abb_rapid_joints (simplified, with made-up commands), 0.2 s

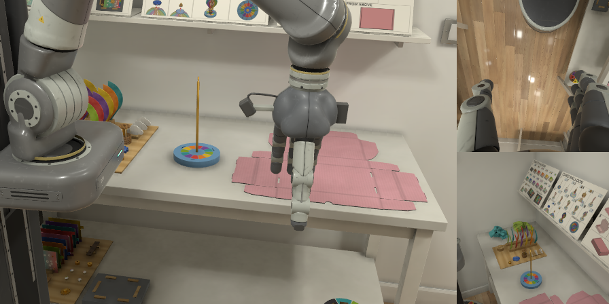R joints 16 14 0 107 -19 69 -125, 531 -130 285, 0 0 -100, 0 100 0, 152, tips 0 -92 176, 30 90 178, 0 90 178, -30 90 178. Torso joints 780. Base. Camera 449 -856 666, -4 91 -41, 100 7 5
MoveAbsJ [15.7,13.8,0.2,107.4,-19.1,69.2,-124.5], v10, fine, tool0;
g_MoveTo 152.3;
Set_thumb [0.0,-92.4,176.0];
Set_index [30.3,90.1,178.2];
Set_middle [0.0,90.2,178.2];
Set_ring [-30.3,90.2,178.2];
Set_torso [780.0];
Set_base [0.0,0.0,0.0];

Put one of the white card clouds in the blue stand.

MoveAbsJ [15.9,13.4,0.1,107.7,-19.0,69.1,-124.8], v60, fine, tool0;
Set_base [8.1,0.0,0.6];
